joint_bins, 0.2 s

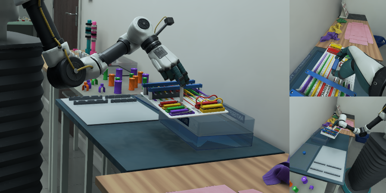R joints 12 18 101 -28 -98 116, 454 -463 204, 52 -20 -83, -40 -92 -3, 39, tips 15 18 125, 24 73 125, 6 72 125, -10 43 56, -22 42 51. Torso joints 448. Base. Camera -783 -1488 542, 70 67 -24, 70 -71 6

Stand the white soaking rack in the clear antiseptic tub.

151 122 97 123 138 127 63 128 128 128 128 128 128 128 128 128 128 128 128 128 128 128 128 128 128 128
